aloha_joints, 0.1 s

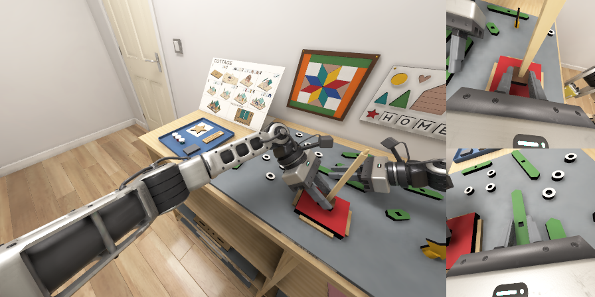R joints 83 87 -106 96 -32 36 -81, 460 -364 28, 53 62 -57, 75 -66 -1, 25. L joints 64 -16 -67 55 -78 74 -69, 342 -262 60, -51 -65 -57, -78 62 -1, 31. Torso joints 367. Base. Head 1 39. Camera 126 1 401, 77 1 -63, 1 -100 0
[1.110, -0.282, -1.172, 0.964, -1.359, 1.299, -1.204, 0.28, 1.441, 1.516, -1.843, 1.676, -0.550, 0.633, -1.410, 0.23, 0.367, 0.000, 0.000, 0.000, 0.012, 0.686]

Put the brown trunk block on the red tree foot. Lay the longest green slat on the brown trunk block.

[1.096, -0.283, -1.181, 0.950, -1.364, 1.291, -1.223, 0.00, 1.440, 1.515, -1.843, 1.675, -0.548, 0.633, -1.413, 0.00, 0.367, 0.000, 0.000, 0.000, 0.013, 0.686]
